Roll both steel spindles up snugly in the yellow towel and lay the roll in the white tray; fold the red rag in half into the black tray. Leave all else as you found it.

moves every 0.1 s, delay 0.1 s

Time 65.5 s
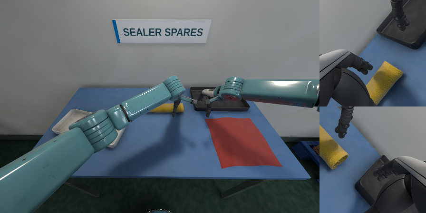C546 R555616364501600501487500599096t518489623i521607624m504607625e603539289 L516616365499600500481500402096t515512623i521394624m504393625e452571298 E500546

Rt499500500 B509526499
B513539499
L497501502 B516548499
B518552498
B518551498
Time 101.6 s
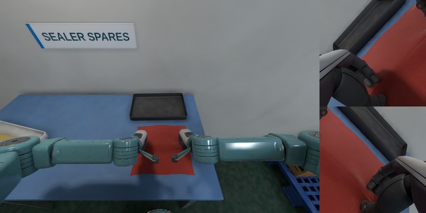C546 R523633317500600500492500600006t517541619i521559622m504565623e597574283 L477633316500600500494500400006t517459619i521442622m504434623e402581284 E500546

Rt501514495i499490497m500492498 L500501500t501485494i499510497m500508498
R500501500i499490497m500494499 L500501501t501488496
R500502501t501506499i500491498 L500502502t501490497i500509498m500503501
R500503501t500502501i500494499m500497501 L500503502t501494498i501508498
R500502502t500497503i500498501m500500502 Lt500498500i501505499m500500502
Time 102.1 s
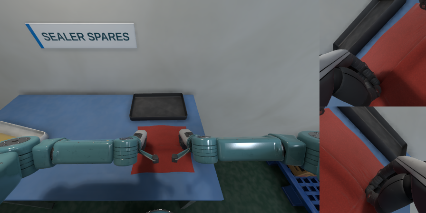C546 R523633318500600501492499600000t516547618i520555622m504557622e597574284 L477633317500600501494501400000t517456620i520443623m504442622e402581284 E500546

Rt500496503i500499501 Lt499501501i500503500
Rt500495502i501501501 L501503501t499503502i500501501m500499502
Rt501496502m500501501 Lt499504502i500499501
Rt500495502i501503501 Lt500504502m500498501
Rt500494503i500504502m500502502 Lt500504501i500497501m500498501
Rt500493503i500504502 Lt500504501
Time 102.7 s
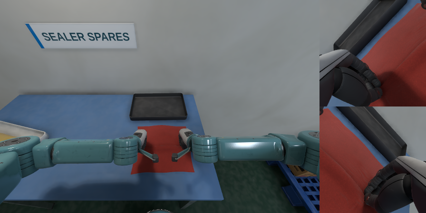C546 R523633318500600501492499600000t515543621i521554623m504556623e597574284 L477633317500600501495501400001t516459622i521445623m504443624e402581285 E500546

Ri500504502 Lt500505502
R500504500 Li501496502m500497502
Lt500505502
R500503500t500491502i500507501m500504501 L500502499t500508502i501494502m500495502
R500501499t500486502i500512501m500509501 L500501499t500512501i500489501m500491501
R500498498t500483502i500514501m500512501 L500498500t500514501i500487501m500489501
R500495498t500484502i500511501m500511501 L500495500t500512501i500488501m500490501
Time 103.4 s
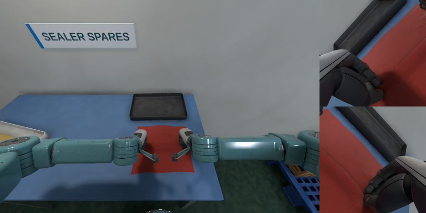C546 R523633318500600501492499600005t515539622i521559624m504560625e597574283 L477633317500600501494501400010t515465623i521441624m504440625e402581284 E500546

R500493499t500489501 L500493499i500492501m500493501
R500495499t500496500m500502500 L500495499i500498500m500498500
R500500499t500499500 L500501500t500501500
R500505500 L501506500
R500507500 L501507499
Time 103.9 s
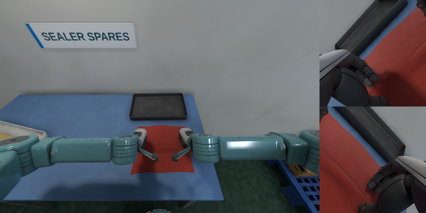C546 R523631317500600501492499600032t515523624i521570625m504570625e597573284 L477631316500600501494501400032t515477624i521430625m504430625e402581285 E500546

R500506500 L500505500
R500504499 L500503500
L499503500t500499500
hold
Ri500499500
hold
Rt501493501i501506500m500506500 Lt500506500i500494500m500494500
Rt501485501i501514500m500514500 Lt500513500i500488500m500486500
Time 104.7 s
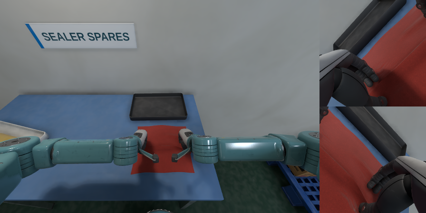C546 R522633317500600501492499600031t515524624i521570625m504570625e597574283 L477633316500600501494501400032t515477624i521430625m504430625e402581284 E500546

Rt501477500i501521499m500521499 L500502500t500522500i500483500m500479499
Rt501470498i500518499m500519499 Lt500528499i500480500m500475498
Rt501471497i500509500m500509500 Lt500526498m500479498
Rt501477497 Lt501519497i500495500m500495500
Lt500505499i500501500
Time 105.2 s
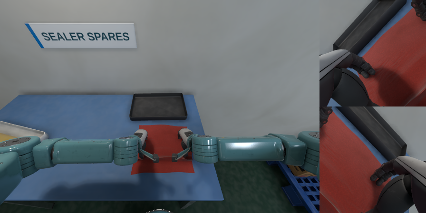C546 R522633317500600501492499600078t516499624i522592625m504592625e597574283 L477633316500600501494501400081t515501624i521408625m504402624e402581284 E500546

Rt499507502i499495501m500498501 L499502500t500485502i500507501m500508502
Rt499522503i499490500m500495500 Lt500470502i500515500m500510501
R500503499t500533502i499484500m500491500 Lt502461498i499522499m500514500
Rt501534499i500482499m500489499 Lt502470498i499517499
Rt501526499i500488499 Lt501480497i500511498m500510499
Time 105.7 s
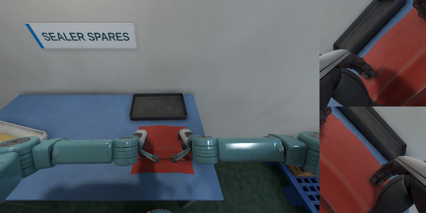C546 R522633317500600501492499600064t515505625i521581626m504587625e597574284 L477633316500600501494501400048t515481624i521424625m504414625e402581284 E500546

R501503502500500500500t501516498m500494500 Lt500492498i500508498m500511499
R501502503i500497499m500494500 Lt499500500i500506499m500509500
Rt501507499m500494501 Lt499504501i500502500
R500501501i500499500m500495500 L500502499t499505501i500500501
Rt500501500m500496500 Lt500505501m500505500
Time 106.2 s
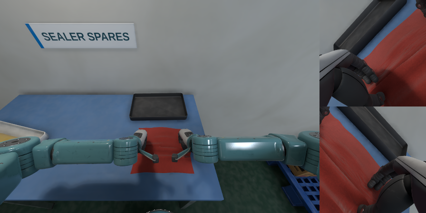C546 R522633317500600500492500600038t516520624i521571624m504577625e597574283 L477633317500600501494501400029t516470623i521432624m504423625e402581284 E500546

R500502500 Lt500504501i500499501m500504500
Rt500499500m500497500 Lt500504501
L500503499
hold
hold
R501503499t500499500
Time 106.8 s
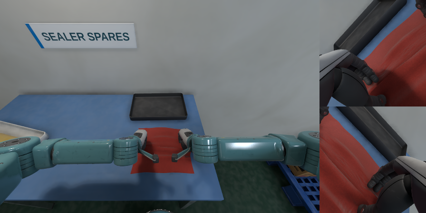C546 R522633317500600501492499600037t515520624i521571625m504573625e597574283 L477633317500600501494501400030t515474623i520431625m504425625e402581284 E500546

Lt500503501
hold
Ri500501501
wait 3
Li501498501m500501501
Ri500502500m500501500 Lt500504501m500502501
Ri500503500 L500503499t500505500i501497500m500502500
Rt500499501 Lt500505501m500502500
Ri500504500 Li500497500
R500503500t499499501m500501501 Lt500505501i500497500m500502500
Rt499498501i501503501 Li500499501
